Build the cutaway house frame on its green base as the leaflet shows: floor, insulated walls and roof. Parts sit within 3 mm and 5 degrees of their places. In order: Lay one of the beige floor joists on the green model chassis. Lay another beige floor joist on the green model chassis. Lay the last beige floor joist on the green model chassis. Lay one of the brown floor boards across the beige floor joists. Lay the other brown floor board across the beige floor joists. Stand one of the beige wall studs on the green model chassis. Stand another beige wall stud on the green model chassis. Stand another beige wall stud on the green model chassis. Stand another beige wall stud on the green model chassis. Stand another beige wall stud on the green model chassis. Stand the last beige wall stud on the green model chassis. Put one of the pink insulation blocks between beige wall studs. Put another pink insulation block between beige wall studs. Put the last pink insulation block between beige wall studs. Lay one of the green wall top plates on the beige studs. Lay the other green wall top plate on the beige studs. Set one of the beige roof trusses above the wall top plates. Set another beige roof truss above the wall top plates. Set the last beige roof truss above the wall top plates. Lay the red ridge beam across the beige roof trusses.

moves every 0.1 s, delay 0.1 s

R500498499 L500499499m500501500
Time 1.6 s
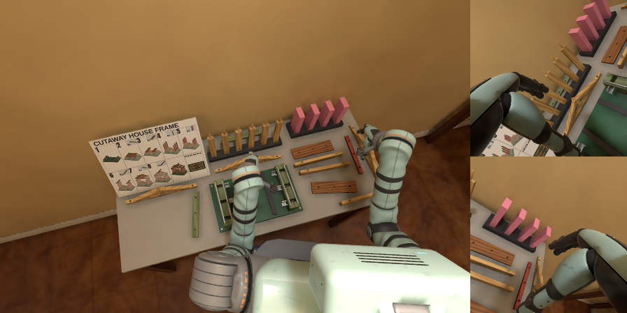C565 R608707356500600500509500600081t513490603i518589604m503589605e615717284 L514713333500600500491500400081t513510603i518411604m503410605e504729269

L492501500t500494501i500506501m500506500e487501501
L480504502t500493501i500507501m500501500e466503503
L468507504500501500500t500488503i500508502m500505500e443502502
L458510506t500497500i500502500e428498497
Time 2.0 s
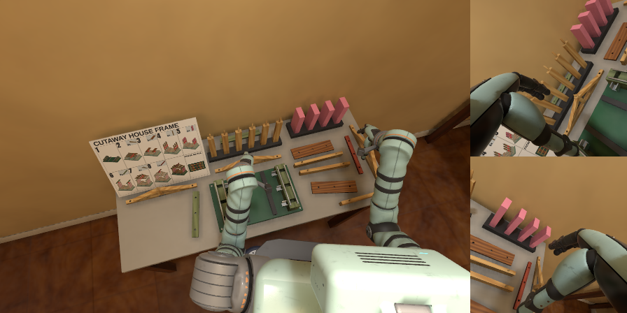C565 R608707356500600500509500600081t513490603i518589604m503589605e615717284 L506716334500600500490500400075t513503605i518418606m503414605e489730269

L453511506500502499500t500497500i500503500m500505500e437495489
L452512506t500500499m500505500
L453512506501501500500t500492501i500505501m500504500
L455512506501501501500t501478500i500514501m500509500
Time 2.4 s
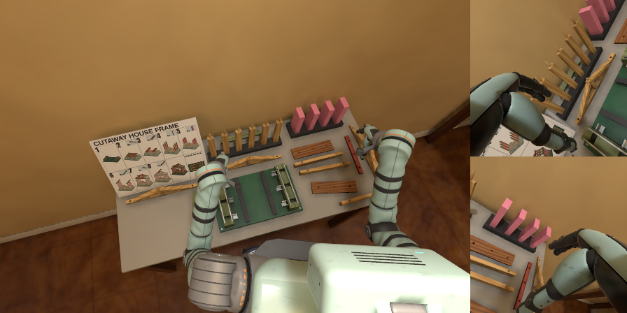C565 R607707356500600500509500600081t513490603i518589604m503589605e615717284 L485722337501600500488500401067t513500605i518421606m503420605e467727263

L463513505t500497500i500501500m500501500
L475515503500501500500t500493500i500505500m500503500e496500487
L486511501t499513499i500492499m500497500e502502491
L496504499i500494499
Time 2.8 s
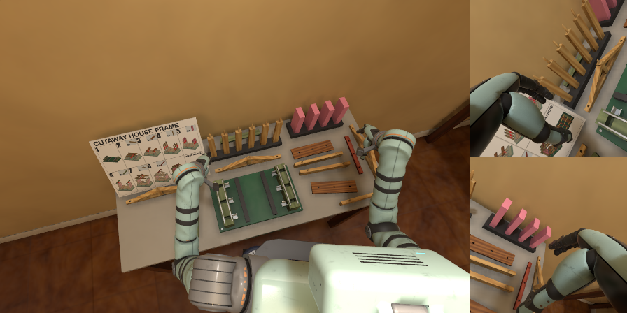C565 R608707356500600500509500600081t513490603i518589604m503589605e615717284 L472728339501600499486500401054t513491606i518427606m503423605e463726258

L501500499501500501500
L501498499
hold
R500501499e506502500 L501500499e493500499
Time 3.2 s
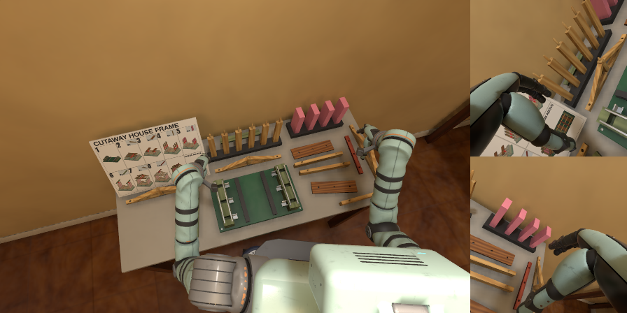C565 R608707356500600500509500600081t513490603i518589604m503589605e615717284 L472728339500600500486500401067t512500605i518421605m503421605e464727257

R500507499e516506501 L501506499e481500497
R501514499e522512502 L501513499e474503496
R501519499e524517502 L501519499e473507496
R501524499e521520501 L501523499e475508496
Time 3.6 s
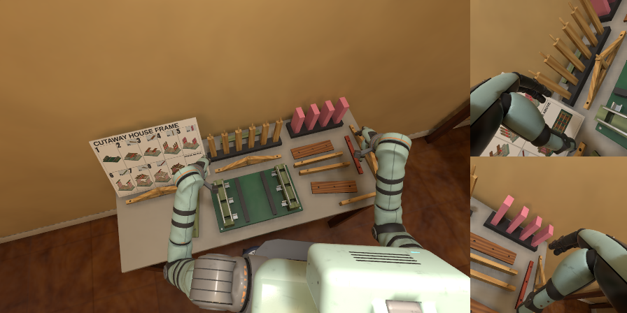C565 R608714356500600500509500600081t513490603i518589604m503589605e624722284 L472735339500600500486500401067t512500605i518421605m503421605e454728255

R501525499e511522500 L500524499e478509496
R500520499e502522502 L500520499e482509499
R500517499e502521504 L500518498499500499500e484509501
R501519499e508520503 L500519499e485509501
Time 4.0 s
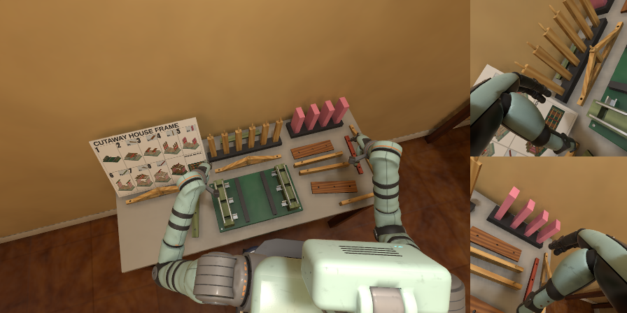C565 R608724356500600500509500600081t513490603i518589604m503589605e627732285 L472745339500600499486499401067t512500605i518421605m503421605e445732254

R501519499e509519504 L501519499500500500500e486509500
R501517499e505520505 L501517499e486508501
R501518499e501522504 L501518499e485507501
R500518499e499523504 L500518499e485506501
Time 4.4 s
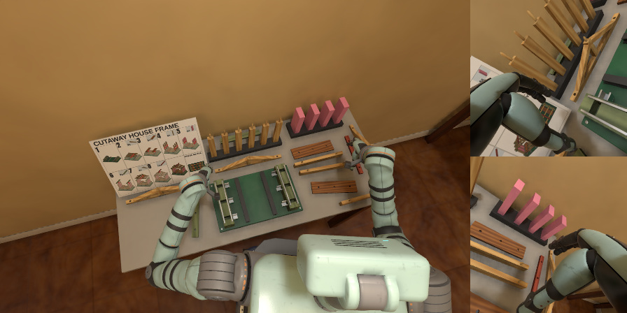C565 R608732356500600500509500600081t513490603i518589604m503589605e629739286 L472753339500600499486499401067t512500605i518421605m503421605e441735254

R500518499e498523504 L500517499e484503502
R501516498e497522506 L501515499e482499503
R501510498e494521509 L501510499501500500500e481496505
Re495511508 Le484490504
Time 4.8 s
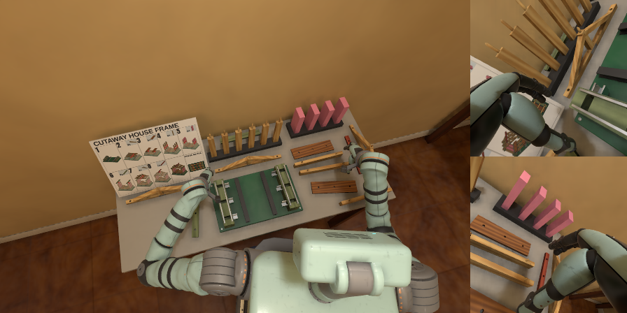C565 R608741356500600500509500600081t513490603i518589604m503589605e628752289 L472762339500600500486500401067t512500605i518421605m503421605e431736255

R500498499
L500498498
hold
hold
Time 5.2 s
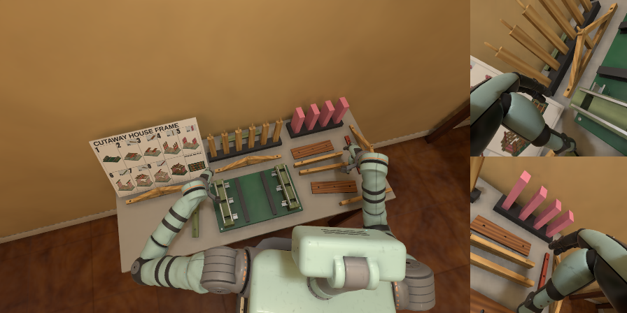C565 R607740356500600500509500600081t513490603i518589604m503589605e627752290 L472762339500600500486500401067t512500605i518421605m503421605e429734255

R509507494500497500500t500501501i500499501m500498500
R518514489500494500500t500507501i500493501m500493500
R525519483500491500500t500511501i500488501m500488500
R530524479500489500500t500514501i500490500m500488500
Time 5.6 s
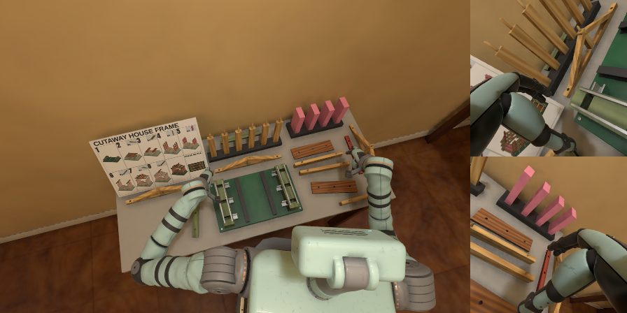C565 R614746352500600500501500600074t513496604i518582607m503583605e635755281 L472762339500600500486500401067t512500605i518421605m503421605e429734255

R533527478500488501500t500513500i500494499m500488500
R533527479500488501500t500512500i500493499m500488500
R532527480500488500500t500512500i500490500m500488500e512506460
R531529480500487499500t500511500i500489500m500488500e507505462
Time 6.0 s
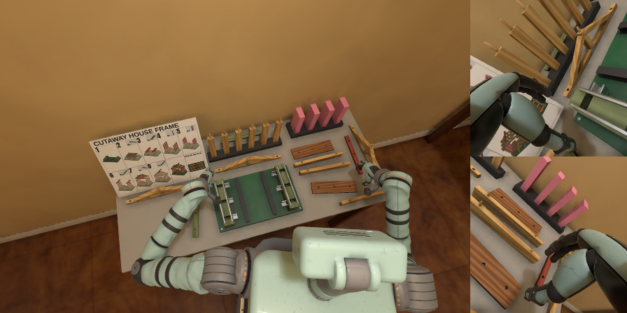C565 R627757344500600500484500599050t513509605i518573606m503570605e644757267 L472762339500600500486500401067t512500605i518421605m503421605e429734255

R531529480500487500500t500504500i500489500m500495500e507503465
R529528481500489500500t500503500i500495500m500496500e505502470
R518527487500493499500e497503480
R507524494500496499500t501511498i500494499m500495499e492504489
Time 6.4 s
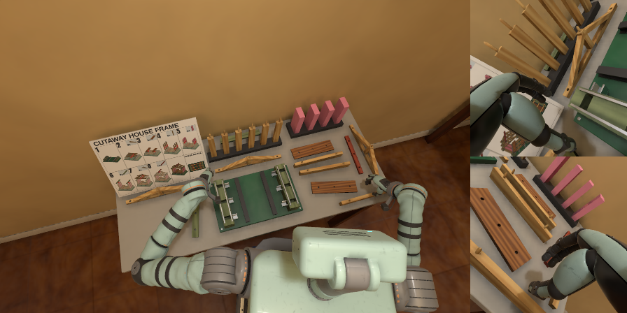C565 R640772336500600500466500594033t513516605i518562606m503561605e646759249 L472762339500600500486500401067t512500605i518421605m503421605e429734256

R502514498t500501500i500498500m500499500e494503496
Rt500508498i500493498m500497499e497501500
Rt499497500i500502500m500501500
hold
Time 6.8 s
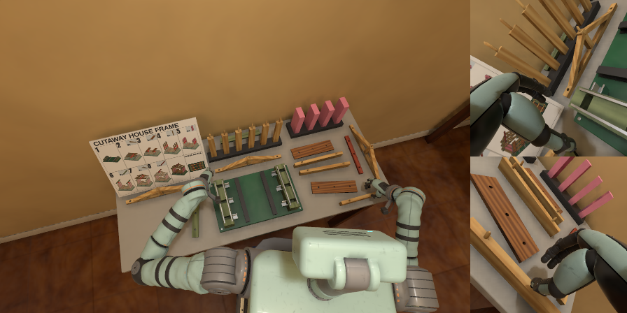C565 R641776335500600500465500594022t513523603i518557604m503559605e645760248 L472762339500600500486500401067t512500605i518421605m503421605e429734256

Rt500496501
hold
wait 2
R500498499
hold
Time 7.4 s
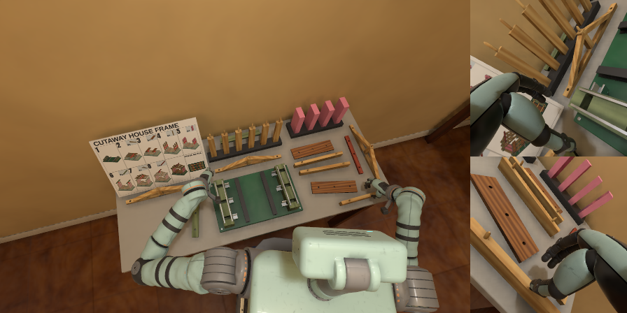C565 R641775335500600500465500594029t513519604i518560605m503560605e645760248 L472762339500600500486500401067t512500605i518421605m503421605e429734255

R500498499
hold
hold
R501504496500503501500
R501511494500506501500
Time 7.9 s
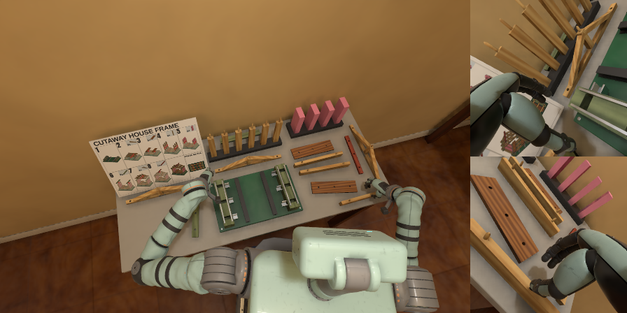C565 R641776335500600500467500594029t513519604i518560605m503560605e644760247 L472762339500600500486500401067t512500605i518421605m503421605e429734255

R500520495500506500500
R500527496500504500500
R500526498
R500521499e489504496
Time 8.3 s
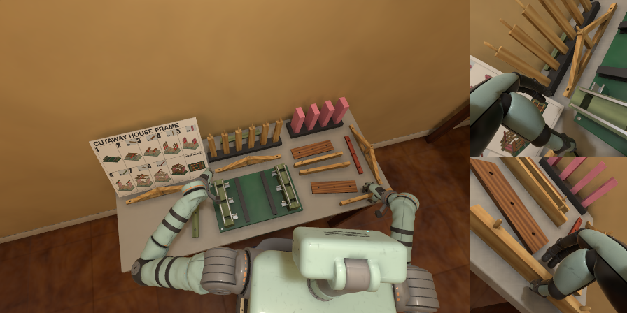C565 R641787334499600500473500596029t513519604i518560605m503560605e639763243 L472762339500600500486500401067t512500605i518421605m503421605e429734255

R500511499
hold
R500499499
hold
Rt501507500i500494500m500494500
Rt501514500i500493501m500492501
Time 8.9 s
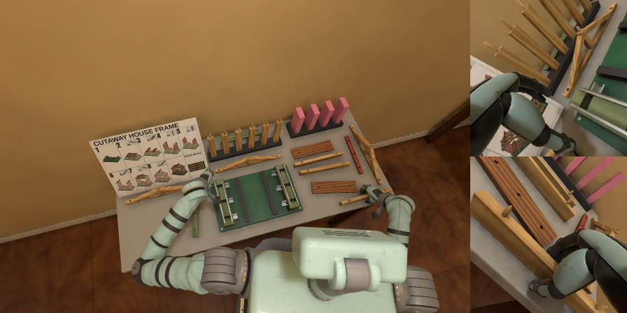C565 R641790333499600500473500596029t513519604i518560605m503560605e637763242 L472762339500600500486500401067t512500605i518421605m503421605e429734255

Rt501514500i500493501m500491501
Rt501511499i500492500m500493500
Rt501507499m500495499
Rt501511497i500493498m500492497
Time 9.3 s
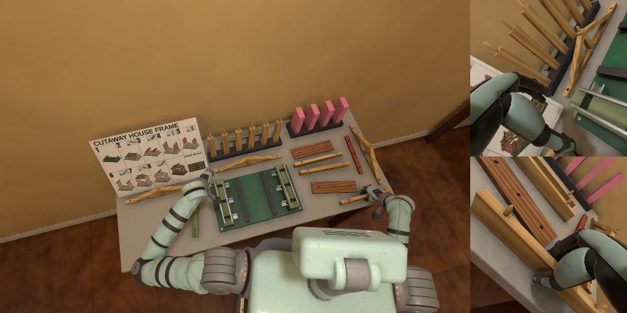C565 R641790333499600500473500596011t514529605i518553606m503552606e637763242 L472762339500600500486500401067t512500605i518421605m503421605e429734255

Rt501516495i500493498m500492497
Rt501521493
Rt501523491
Rt500524491
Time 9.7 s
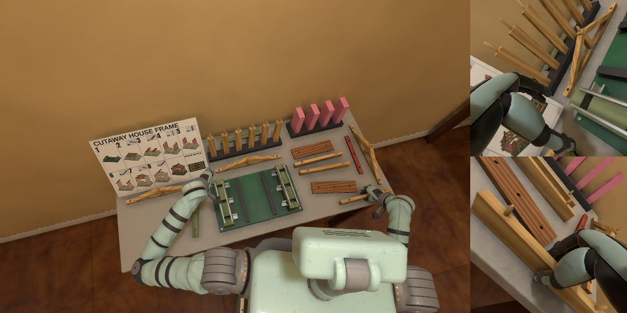C565 R641790333499600500473500596009t514531605i518553606m503552606e637763242 L472762339500600500486500401067t512500605i518421605m503421605e429734255

Rt500524490
hold
hold
R500485499
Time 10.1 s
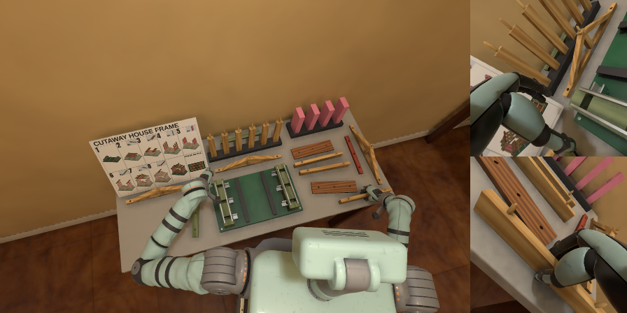C565 R641790333500600500473500596008t513533605i518554607m503554607e637763242 L472762339500600500486500401067t512500605i518421605m503421605e429734256

R497472498
R482469496
R464471494e491504505
R456473493e485506507
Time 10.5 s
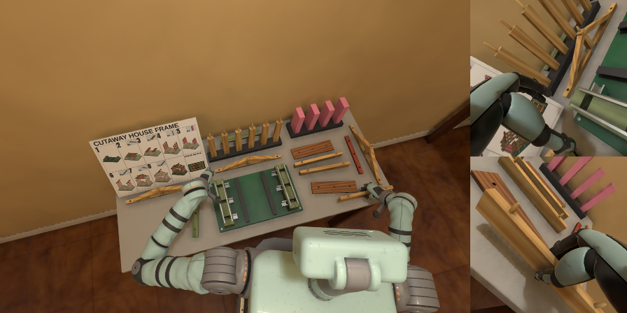C565 R633778332500600500473500596008t513534605i518555607m503554607e637763244 L472762339500600500486500401067t512500605i518421605m503421605e429734256

R453476493e483505509
R451479493e479505510
R451482493e479505511
R451484493e489502512
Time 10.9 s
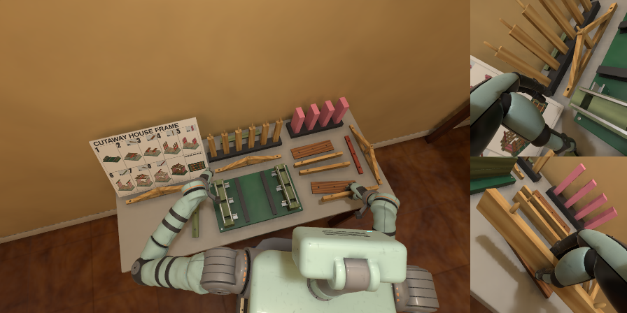C565 R614770329500600500473500596008t513534605i518555607m503554607e631765246 L472762339500600500486500401067t512500605i518421605m503421605e429734256

R450485493e496500516
R450486492e494500519 L501498499
R450487492e494499523
R449490492e496497527
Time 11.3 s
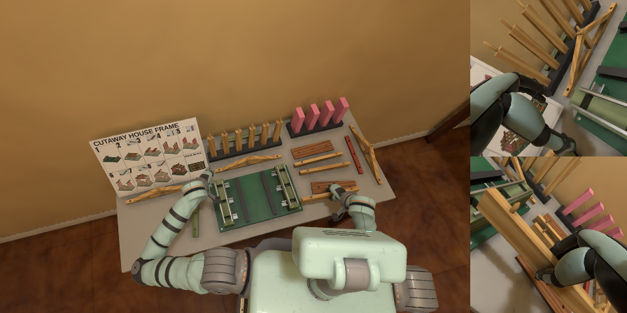C565 R588763326500600500473500596008t513534605i518555607m503554607e626766256 L472762339500600500486500401067t512500605i518421605m503421605e429734256

R449492492e495495530
R448495492499500501500e491494532
R448497492e487492533
R449499492e483492532
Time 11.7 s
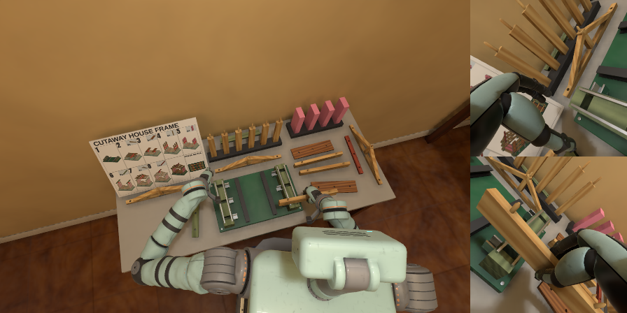C565 R565761322501600500474500596008t513534605i518555607m503554607e621763269 L472762339500600500486500401067t512500605i518421605m503421605e429734256

R449501492500500501500e473495523
R449502492e464497513
R448502492e462496509
R448502492e466491514
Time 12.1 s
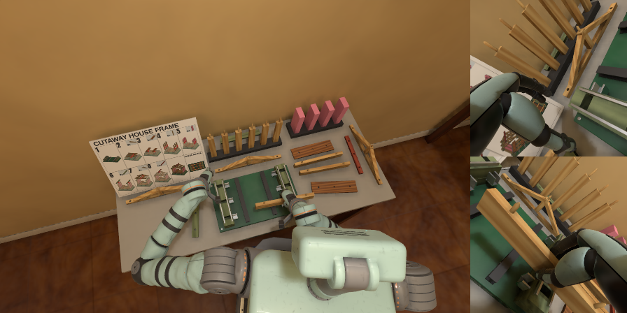C565 R545762319500600500474500597008t513534605i518555607m503554607e610762276 L472762339500600500486500401067t512500605i518421605m503421605e429734256

R451503492e474485523
R464509494e488485526
R479514497e499488522
R492509499e503493513
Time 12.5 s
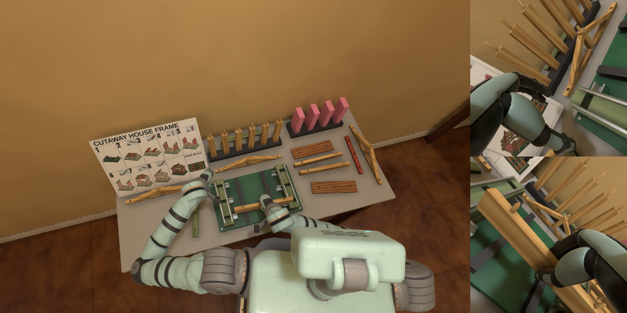C565 R525767316501600500474500597008t513534605i518555607m503554607e599755286 L472762339500600500486500401067t512500605i518421605m503421605e429734256

R499502499
hold
R500498499500500501500
hold
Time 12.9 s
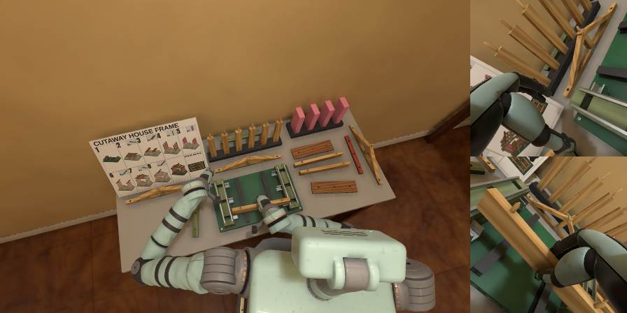C565 R525768316500600500474500596008t513534605i518555607m503554607e599755287 L472762339500600500486500401067t512500605i518421605m503421605e429734256

hold
R502501497505496501500
R503504494509493501500
R503506495507495501500
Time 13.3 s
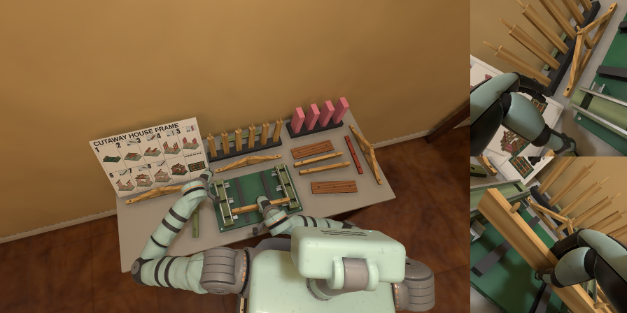C565 R525769315498600507469493595008t513534605i518555607m503554607e603754289 L472762339500600500486500401067t512500605i518421605m503421605e429734256

R501507498
R500504499
hold
R501499499
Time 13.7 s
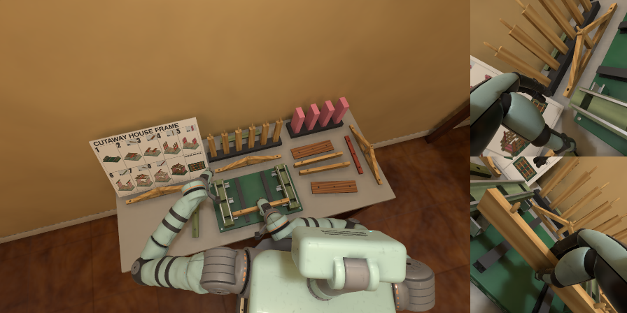C565 R525771315498600509467491594008t513534605i518555607m503554607e605753290 L472762339500600500486500401067t512500605i518421605m503421605e429734256

hold
hold
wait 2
R500503499
R500507500
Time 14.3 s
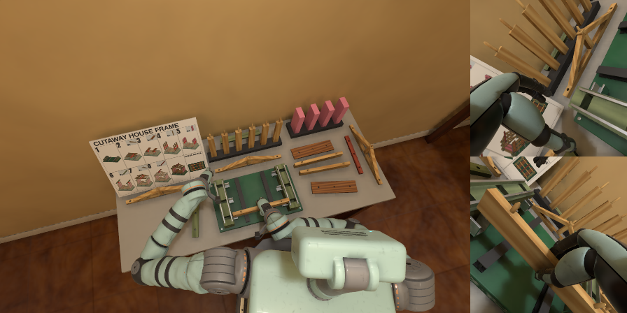C565 R525772315498600509467491594008t513534605i518555607m503554607e605753290 L472762339500600500486500401067t512500605i518421605m503421605e429734256

R501507500
R501506499
R501503499
hold
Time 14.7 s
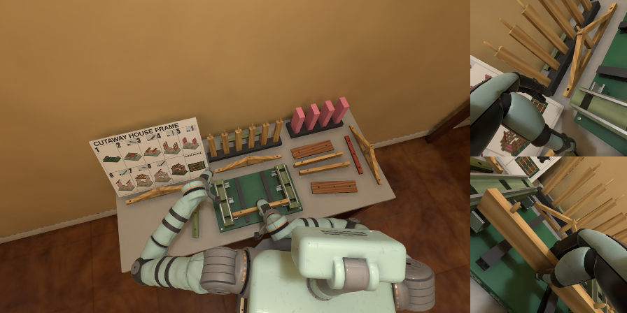C565 R525775315498600509467491594008t513534605i518555607m503554607e606753290 L472762339500600500486500401067t512500605i518421605m503421605e429734256

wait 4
R502498499
hold
hold
R501502499501500499500e500498504
R501504499
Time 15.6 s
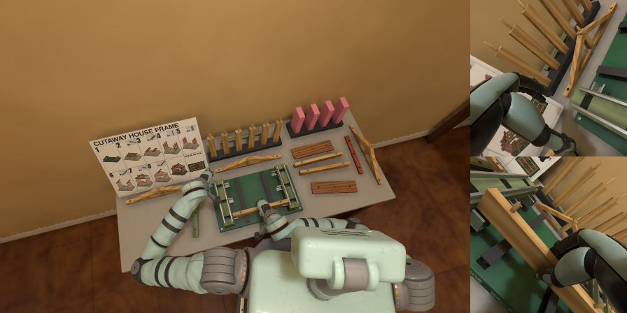C565 R525775315498600509467491594008t513534605i518555607m503554607e607753290 L472762339500600500486500401067t512500605i518421605m503421605e429734256

R501502499
hold
hold
hold
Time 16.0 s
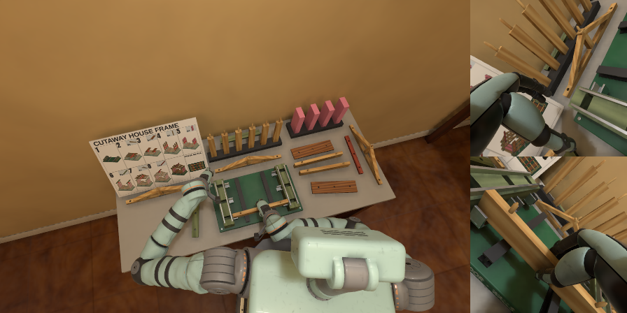C565 R525777315499600510467490594008t513534605i518555607m503554607e607753291 L472762339500600500486500401067t512500605i518421605m503421605e429734256

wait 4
R500498499500500502500
hold
R501499499499500501500
hold
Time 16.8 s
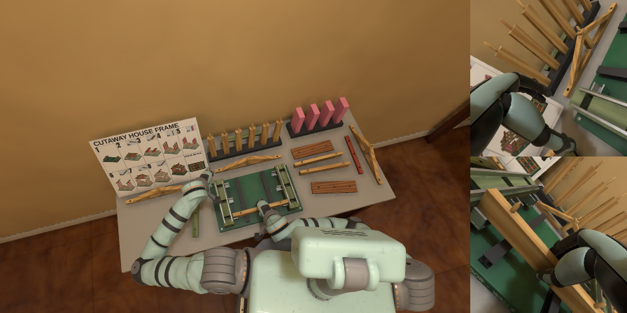C565 R525777315497600509467490594008t513534605i518555607m503554607e607753291 L472762339500600500486500401067t512500605i518421605m503421605e429734256

hold
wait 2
R501499499
R501501499
R501502499
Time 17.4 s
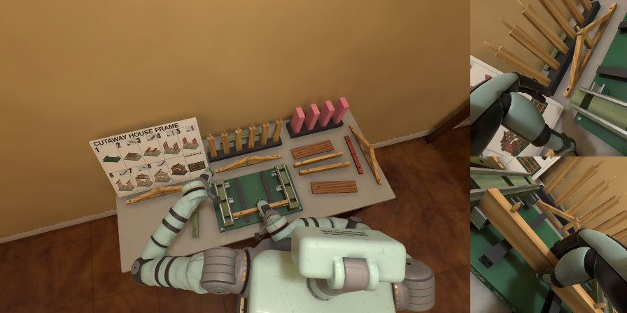C565 R525777315497600509467491594008t513534605i518555607m503554607e607753291 L472762339500600500486500401067t512500605i518421605m503421605e429734256

hold
R501499499
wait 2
R501501499
R501503499
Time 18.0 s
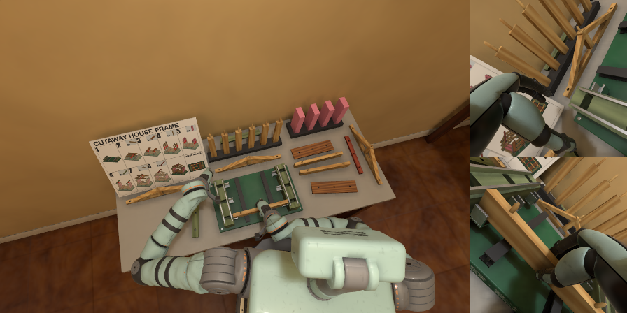C565 R525778315497600509467491594008t513534605i518555607m503554607e608753291 L472762339500600500486500401067t512500605i518421605m503421605e429734256

hold
hold
hold
R501502499
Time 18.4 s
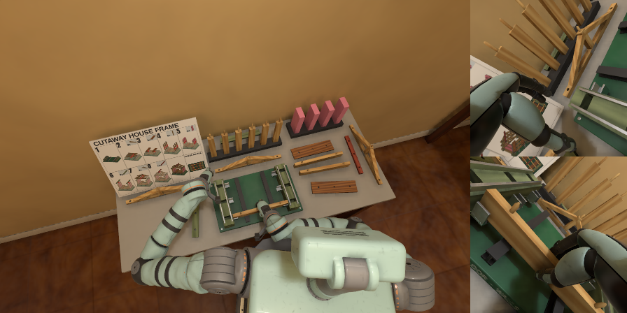C565 R525779315497600509467491594008t513534605i518555607m503554607e608753291 L472762339500600500486500401067t512500605i518421605m503421605e429734256

R501505499
hold
R501500499
hold
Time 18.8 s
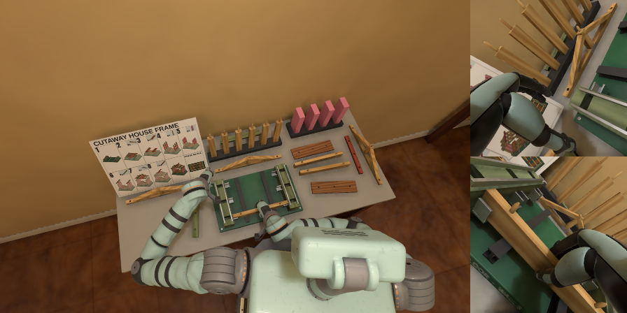C565 R525781315497600509467491594008t513534605i518555607m503554607e608753291 L472762339500600500486500401067t512500605i518421605m503421605e429734256

hold
R501499499t498501499i500492498m501492497
R501500499t499500499i500497499m500497499
R501499499t500500499i500501500m500501500
R501498498t500501500i500502500m500502500
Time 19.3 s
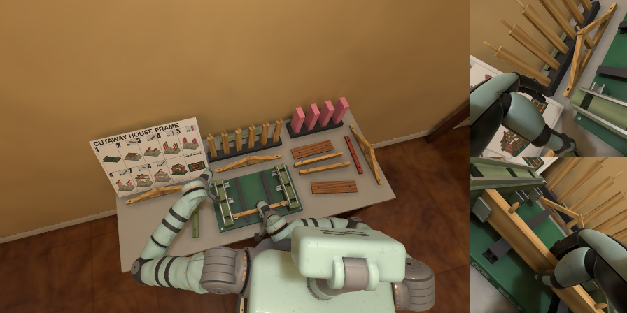C565 R525781315497600509467491594011t513531605i519556607m503554607e608753291 L472762339500600500486500401067t512500605i518421605m503421605e429734256

Rt501500500i500503500m500503500
R501496499t500499500i500503500m500503500
R501486499t500493500i499504499m500505499
R501474500t500489500i499504499m500505499e495498501
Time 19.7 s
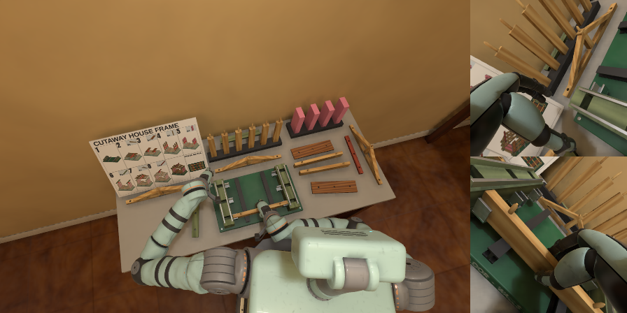C565 R525778315497600509467491594016t513530605i519559607m503558607e608753291 L472762339500600500486500401067t512500605i518421605m503421605e429734256

R505466504t500491500i499500499m501501499e495497502
R512465509i500498499m501498499e499498502
R523478519499501500500e514496507
R533493528i500498500m500498499e529492512
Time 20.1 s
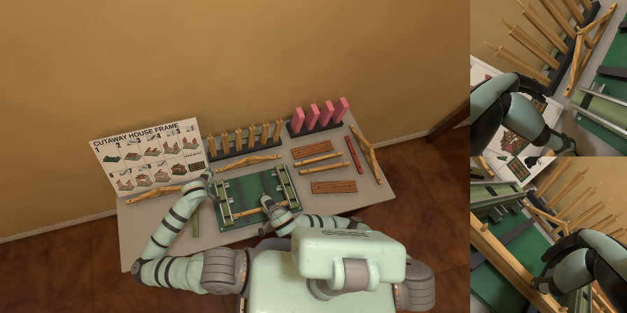C565 R529766318496600508467491594025t513522605i518559606m503559606e607753291 L472762339500600500486500401067t512500605i518421605m503421605e429734256

R538498533499501499500i500499500e536489512
R539499533499501499500e536487511
R538499532499501499500e535485509
R537500531499502499500e534485506
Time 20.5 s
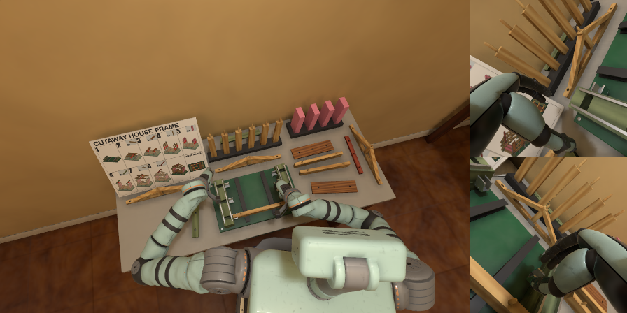C565 R547766335498600506469494595024t513521605i518558605m503558605e626746297 L472762339500600500486500401067t512500605i518421605m503421605e429734256

R538500532
R538500532499501500500
R538501532498501500500
R539501532
